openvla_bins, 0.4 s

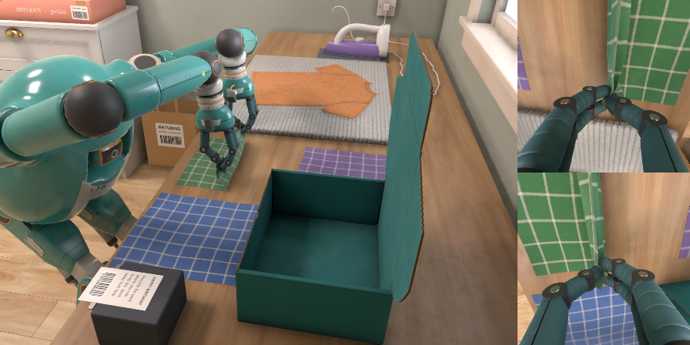R -86 -27 1100, 14 85 50, 97 -1 -26, 0, tips 0 -8 145, 12 1 146, -12 2 146. L -39 -129 1271, 15 86 49, -96 1 26, 0, tips 0 10 145, 12 0 146, -12 -1 147. Base. Camera 1382, 0 -85 -53

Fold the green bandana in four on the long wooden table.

112 141 141 125 135 116 0 128 128 128 128 128 128 128 128 128 112 142 141 125 135 116 0 128 128 128 128 128 128 128 128 128 128 128 128
